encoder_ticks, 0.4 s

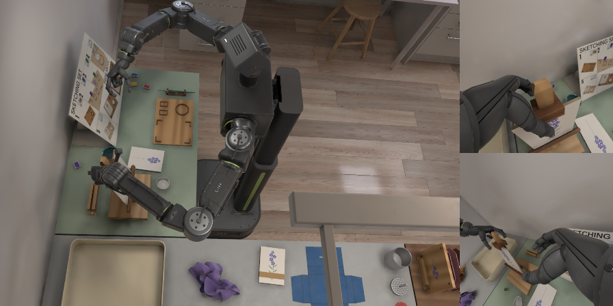R joints 69 47 -60 110 -87 53 -112, 496 -29 402, -35 78 -51, 94 25 -25, 45, tips 12 10 105, 20 68 105, 5 68 106, -8 34 55, -18 33 50. L joints 81 69 -80 105 92 -58 46, 524 251 321, -20 -47 -86, -97 0 22, 71, tips 13 2 105, 20 -81 106, 5 -81 106, -8 -34 55, -18 -32 50. Torso joints 814. Base. Camera 286 855 1712, -13 -44 -89, -99 1 14
2828,2583,1366,3295,1062,2654,769,45,12,10,105,20,68,105,5,68,106,-8,34,55,-18,33,50,2970,2838,1143,3240,3090,1387,2573,71,13,2,105,20,-81,106,5,-81,106,-8,-34,55,-18,-32,50,814,0,0,2048

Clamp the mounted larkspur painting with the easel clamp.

2828,2583,1366,3296,1062,2653,769,45,12,10,105,20,68,105,5,68,105,-8,34,55,-17,33,50,3002,2874,1181,3192,3163,1317,2488,81,13,10,104,20,-88,105,5,-90,105,-8,-34,54,-18,-32,50,814,0,0,2048
